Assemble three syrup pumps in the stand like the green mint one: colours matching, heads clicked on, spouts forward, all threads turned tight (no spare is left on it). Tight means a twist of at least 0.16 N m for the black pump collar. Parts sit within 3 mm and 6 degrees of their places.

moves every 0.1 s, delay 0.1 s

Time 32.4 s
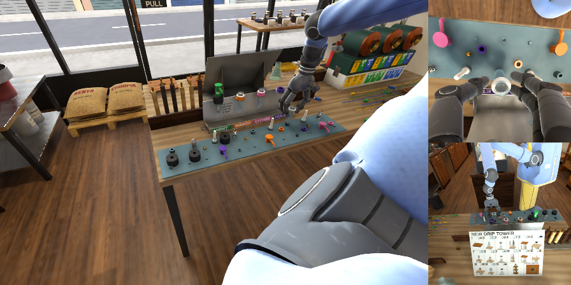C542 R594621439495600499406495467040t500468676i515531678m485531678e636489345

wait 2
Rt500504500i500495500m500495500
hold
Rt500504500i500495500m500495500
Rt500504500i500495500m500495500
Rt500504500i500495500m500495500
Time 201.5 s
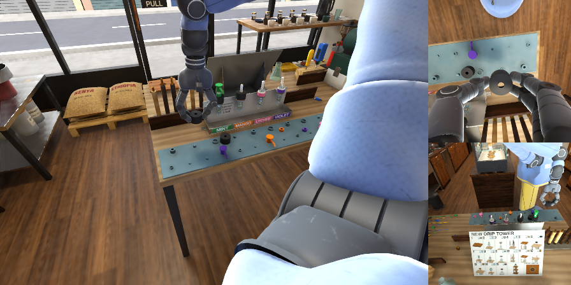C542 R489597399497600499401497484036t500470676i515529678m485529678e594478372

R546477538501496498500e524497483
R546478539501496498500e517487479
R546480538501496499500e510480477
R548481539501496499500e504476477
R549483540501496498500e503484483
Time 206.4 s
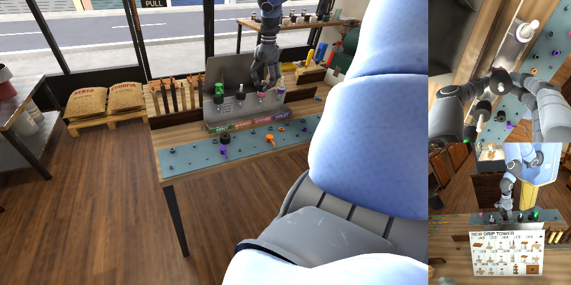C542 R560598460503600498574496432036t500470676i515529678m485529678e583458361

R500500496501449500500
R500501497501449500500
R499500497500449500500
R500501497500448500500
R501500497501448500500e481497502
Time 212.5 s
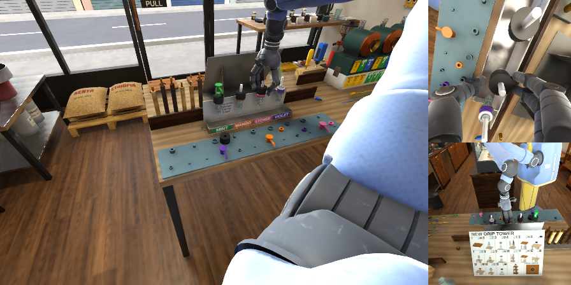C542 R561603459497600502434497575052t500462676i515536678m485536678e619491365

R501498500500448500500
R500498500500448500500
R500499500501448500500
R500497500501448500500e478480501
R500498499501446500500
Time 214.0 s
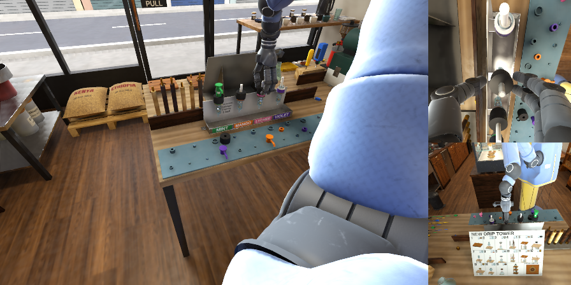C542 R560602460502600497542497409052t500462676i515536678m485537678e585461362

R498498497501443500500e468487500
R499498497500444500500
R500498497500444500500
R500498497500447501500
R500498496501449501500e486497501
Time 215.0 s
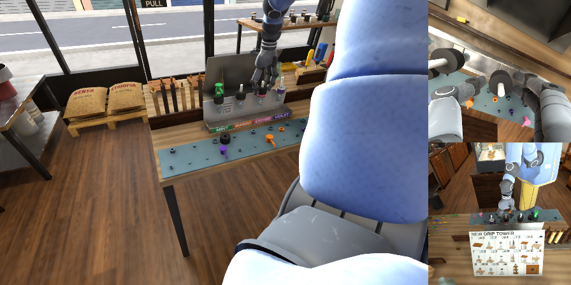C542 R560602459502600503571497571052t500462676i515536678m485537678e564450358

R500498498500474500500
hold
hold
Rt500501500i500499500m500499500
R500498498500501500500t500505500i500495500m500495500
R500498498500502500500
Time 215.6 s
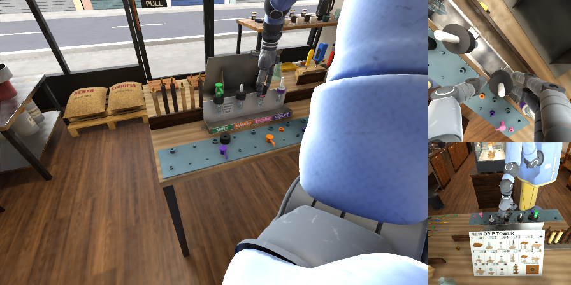C542 R560603459501600503545497589052t500462676i515536678m485536678e565450358

R500498498501502500500t500505500i500496500m500495500
R500498499501502500500t500505500i500496500m500495500
R500498499500506500500t500505500i500496500
R499499499500524500500t500501500i500501500m500501500
R499499499500544500500t500504499i500498499m500497499
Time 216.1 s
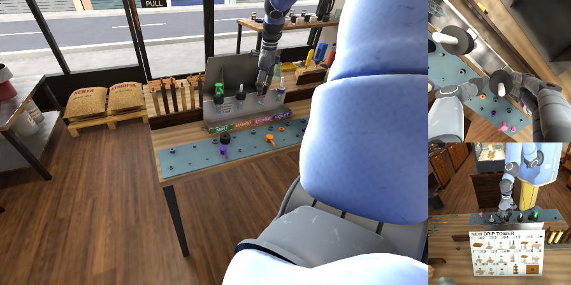C542 R560602459501600503550497587039t500469677i515531678m485531678e565450358

R500499500500555500500t500508497i500494498m500493498
R499498500500557501500t500511497i500491498m500489498
R499498501500557500500m500491498
R499498501500557500500t500511497m500491498
R499498501500557500500
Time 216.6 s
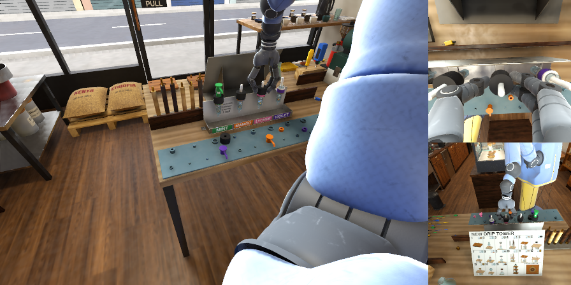C542 R560603459503600501599497513037t500470676i515529677m485530678e578455360

R500498501500557500500
R501498501499557500500i500492498m500490498
R501498500500556500500
R501498500500557500500
R501498500500557500500
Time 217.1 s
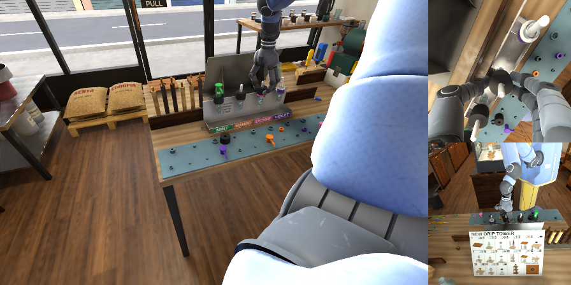C542 R560603459502600498562497422036t500471676i515529677m485530678e592465363

R501498500500556500500
R501498499500555500500
R502498499500555500500
R502498499500554500500
R501498499500554500500
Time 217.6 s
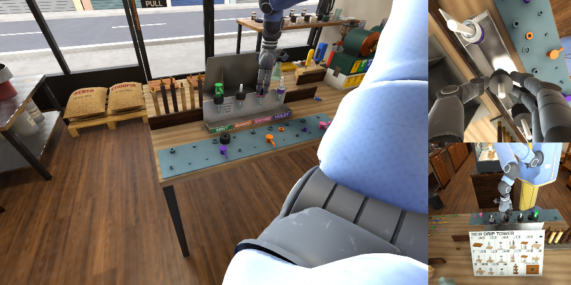C542 R561603460500600497468497405036t500471676i515529678m485530678e605478365

R501498498500552500500
R501498498500551500500
R501498498500551500500
R500498498500552500500
R500498498500550500500
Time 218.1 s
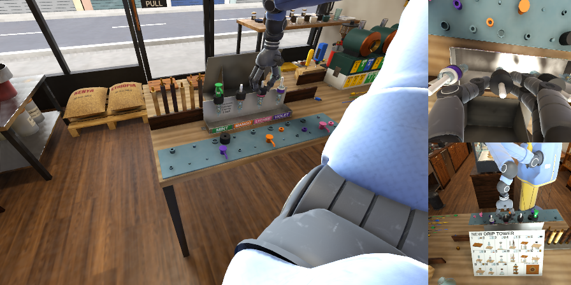C542 R561603459497600499404497472036t500471676i515530678m485530678e617490366

R500498498499550500500
R500498498499549501500
R499498498500549500500
R499498498500550500500e505515504
R499498498500549500500
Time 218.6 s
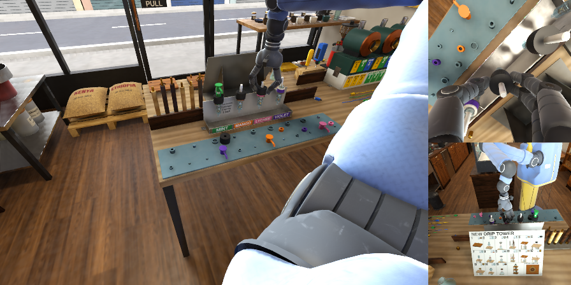C542 R561603459497600501419497558036t500471676i515529678m485530678e623501367

R499498498500548500500e501509504
R499498499500546500500e496497502
R499498499500545500500
R499498499500546500500e498505504
R499498499500548500500
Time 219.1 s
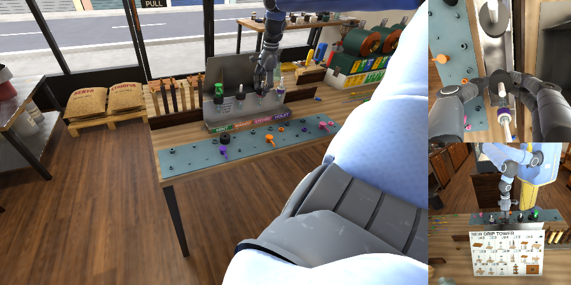C542 R560603458499600503490497599036t500470676i515529678m485529678e624503368

R499498499500537500500
R499498499500518500500
hold
hold
Rt500508498i500495499m500494498e498498500
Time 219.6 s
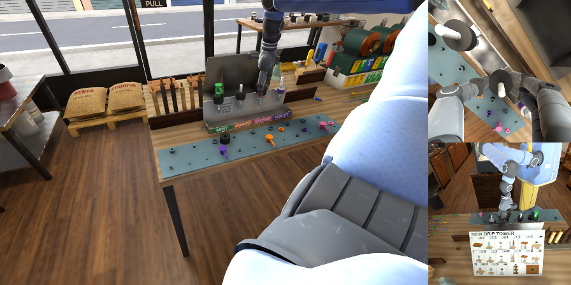C542 R560603458501600503540497592036t500470676i515529678m485529678e624505369

R500498499500499500500t500502500i500499500m500498500e497493499
R500498499500498500500t500499500i500501500m500501500e495490499
R500498499500494500500t500498500i500502500m500502500e495489498
R501498498501478500500t500497500i500503500m500504500
R501498498501461500500t500496500i500505500m500505500
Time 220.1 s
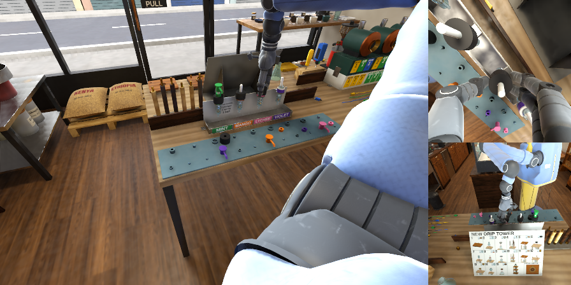C542 R560603458501600503536497593040t500468677i515530678m485531678e622500368

R502498498500453500500t500494500i500505500m500505500e496489497
R502498499500450500500t500496500
R501498499500449500500i500502500
R501498499501450500500e490485499
R501498499501449500500
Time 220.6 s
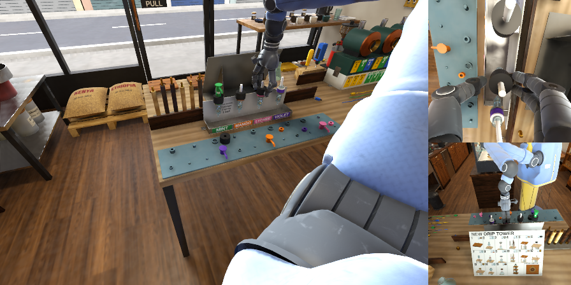C542 R561603459498600502457497590052t500462677i515536678m485536678e620493365

R501498499501448500500
R501499500500448500500
R500498500500448500500
R500498500500448500500e478480502
R500497500501448500500
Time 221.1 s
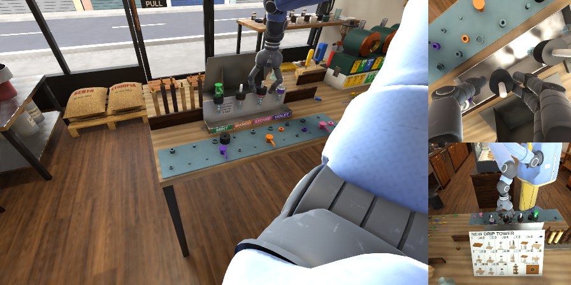C542 R561604459497600500402497519052t500462677i515536678m485537678e613483364

R500498500501447500500
R499498499501449500500e480489504
R499498500501452500500
R500498500501455500500
R499498499500451500500
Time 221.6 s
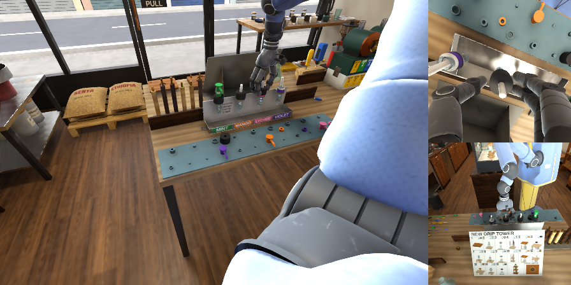C542 R561603460498600498426497433052t500462677i515536678m485537678e602473364

R498498498500446500500
R498498498501444500500
R499498499501444500500
R499498498501443500500
R498498498501443500500
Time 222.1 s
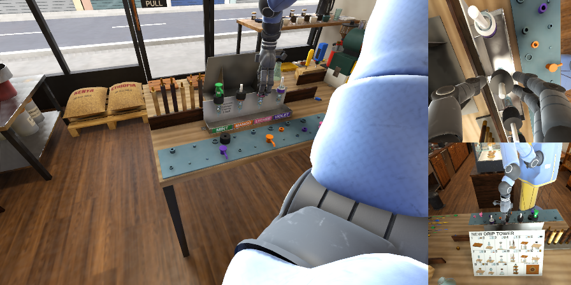C542 R560603460501600497512497401052t500462677i515536678m485537678e587463363

R499498497501443500500
R499497497501443500500e467487500
R499498497500443500500
R499497497500444500500
R500498497500446501500
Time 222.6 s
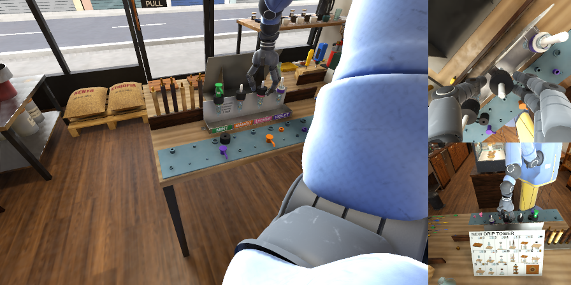C542 R560603460503600499591497460052t500462677i515536678m485537678e570454361

R501498497501450501500e489498501
R501499497501450500500e499502502
R501498497501451500500e504503502
R501498497500451500500e504504503
R501498498500451500500e504504503
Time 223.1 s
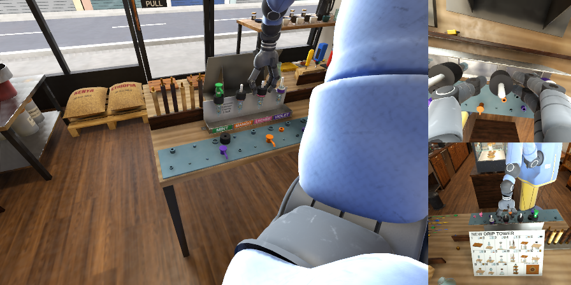C542 R560603459502600502587497550052t500462677i515536678m485537678e564450359

R500498498500457500500e504504504
R500498498500475500500
hold
hold
Rt500502500i500499500m500498500
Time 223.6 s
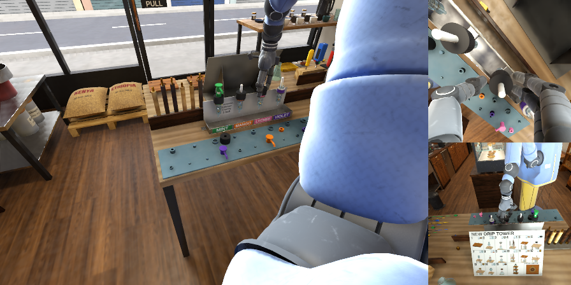C542 R560603459501600503545497589052t500462677i515536678m485537678e564450358

R500498499500501500500t500505500i500495500m500494500
R500498498500502500500t500505500
R500498498t500506500i500495500m500494500
R500498498501502500500t500506500i500495500m500494500
R500498499501506500500t500506500i500495500m500499500
R499498499500524500500t500502499i500499500m500498499
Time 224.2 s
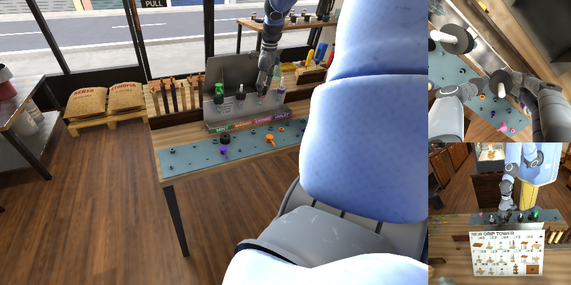C542 R560603458501600503547497588039t500469677i515531678m485531679e565450358

R499498500500544500500t500505498i500497499m500494498
R499499500500555500500t500509497i500494498m500490497
R499499500500557500500t500512496i500491497m500489497
R499498500500557500500i500492498
R499498500500557500500
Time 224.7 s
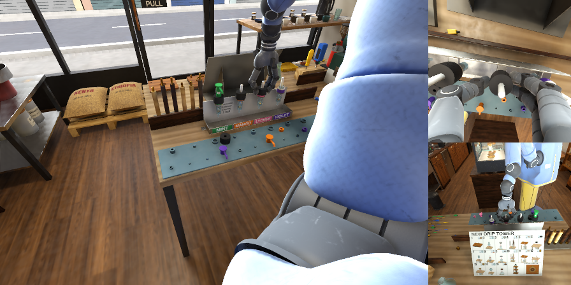C542 R560604459503600502594497533037t500470676i515529678m485530678e575454359

R500498500500558500500
R500498500500556501500m500489497
R500498500500556501500
R501498500499557500500
R501498500499557500500
